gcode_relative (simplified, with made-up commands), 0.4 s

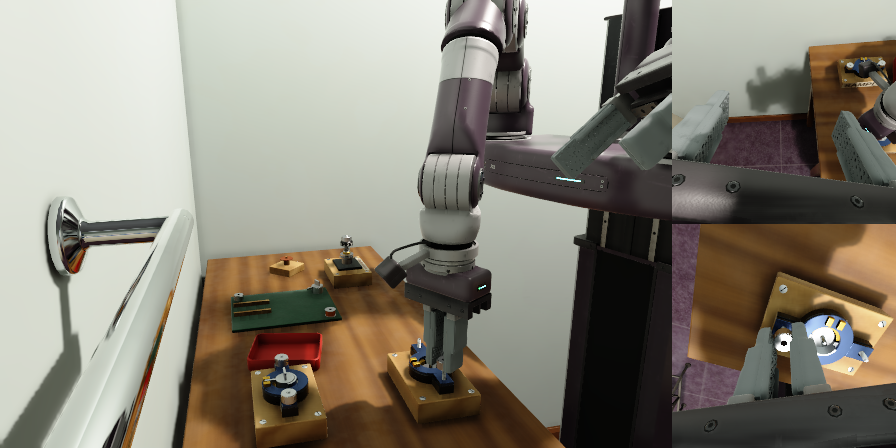R 410 130 78, 0 0 -100, 30 -95 0, 16. L 390 311 350, 76 -13 -63, -35 -91 -22, 94. Base. Camera 764 601 401, -39 -89 -25, -91 41 -2

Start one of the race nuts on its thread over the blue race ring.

T1 G91 G1 X0.3 Y-0.2 Z-10.2 A0.0 B0.0 C0.0 S6.7
